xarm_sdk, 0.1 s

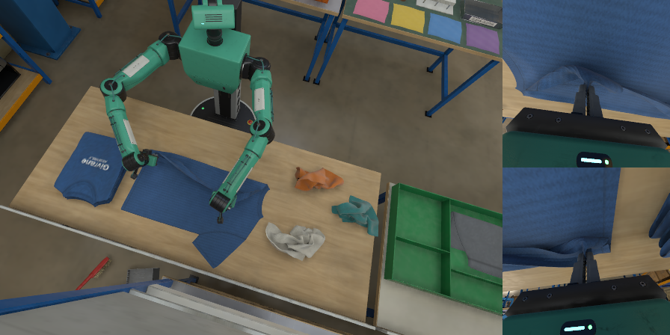R 635 -149 849, -54 0 -84, 0 -100 0, 3. L 736 284 873, -38 -1 -92, 1 -100 1, 4. Base. Camera 1056 410 2123, -38 -4 -93, -28 96 8
right.set_servo_cartesian([635.2, -148.9, 849.1, 180.0, 32.6, 0.0])
right.set_gripper_position(27)
left.set_servo_cartesian([736.4, 284.5, 873.0, 179.7, 22.5, 0.5])
left.set_gripper_position(28)
base.move(0.0, 0.0, 0.0)

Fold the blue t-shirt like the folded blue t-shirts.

right.set_servo_cartesian([636.1, -149.4, 838.9, 180.0, 34.0, 0.1])
right.set_gripper_position(7)
left.set_servo_cartesian([740.8, 283.9, 848.7, 179.7, 23.2, 0.0])
left.set_gripper_position(1)
base.move(0.1, -0.2, 0.0)
